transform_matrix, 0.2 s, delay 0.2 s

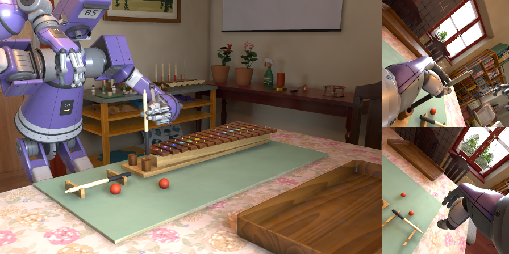R 562 -232 333, 0 0 -100, 99 15 0, 43, tips 15 18 125, 24 76 126, 6 77 126, -10 41 66. L 547 26 209, 26 -97 0, -97 -26 0, 7, tips 15 -34 125, 23 -55 126, 6 -56 125, -10 -43 56. Base. Camera 1508 -682 448, -71 66 -23, 68 73 0
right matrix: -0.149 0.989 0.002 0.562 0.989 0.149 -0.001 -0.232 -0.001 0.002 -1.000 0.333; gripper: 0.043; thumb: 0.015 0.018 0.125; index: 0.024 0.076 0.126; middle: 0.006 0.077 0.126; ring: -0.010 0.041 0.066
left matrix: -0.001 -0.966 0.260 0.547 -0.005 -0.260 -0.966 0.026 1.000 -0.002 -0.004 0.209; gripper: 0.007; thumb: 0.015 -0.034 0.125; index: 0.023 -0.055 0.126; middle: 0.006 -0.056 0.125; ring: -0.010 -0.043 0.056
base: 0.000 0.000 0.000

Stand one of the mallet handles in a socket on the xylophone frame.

right gripper: 0.044
left matrix: 0.008 -0.966 0.260 0.547 0.004 -0.260 -0.966 0.025 1.000 0.009 0.002 0.203; gripper: 0.000; thumb: 0.018 -0.049 0.119; index: 0.021 -0.045 0.122; middle: 0.005 -0.050 0.122
